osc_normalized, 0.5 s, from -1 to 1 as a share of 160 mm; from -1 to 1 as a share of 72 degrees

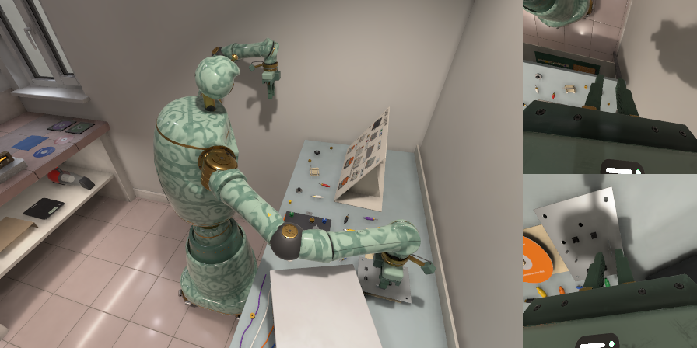R 511 -568 65, 0 0 -100, -50 -86 0, 19. L 391 311 310, 1 0 -100, 50 86 1, 21. Base. Camera 98 -931 857, 13 76 -63, 98 -22 -5

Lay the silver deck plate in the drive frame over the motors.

[-0.004, -0.002, -0.186, 0.008, -0.007, 0.006, 0.66, 0.000, 0.000, 0.000, 0.000, 0.000, 0.000, 0.61, 0.000, 0.000, 0.000]
